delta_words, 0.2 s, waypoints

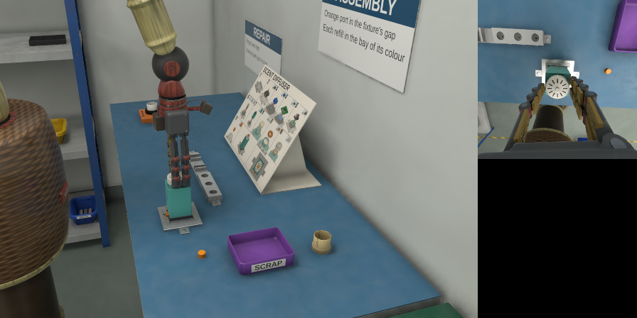R -150 537 987, 0 100 0, 39 0 -92, 56. Base. Camera 670, 0 45 89, 100 -1 0

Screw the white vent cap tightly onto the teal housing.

R right 1 ccw 13 open 4 B500500500
